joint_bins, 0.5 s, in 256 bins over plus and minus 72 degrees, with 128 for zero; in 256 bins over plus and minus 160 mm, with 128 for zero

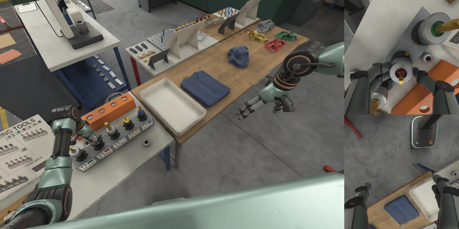R joints -17 116 122 -77 61 123, 394 -396 420, 0 0 -100, 0 100 0, 126, tips 0 -75 146, 12 74 147, -12 74 147. L joints 19 17 78 16 -97 -118, 515 354 169, 0 0 -100, 42 91 0, 41, tips 0 29 145, 12 -29 146, -12 -29 146. Torso joints 924. Base. Camera 124 -12 875, 56 -9 -82, -16 -99 0

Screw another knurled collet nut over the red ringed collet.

128 128 128 128 128 128 255 128 128 128 128 128 128 128 128 128 128 128 127 128 128 48 86 128 145 133 128 112 132 128 114 131 128 128 128 128
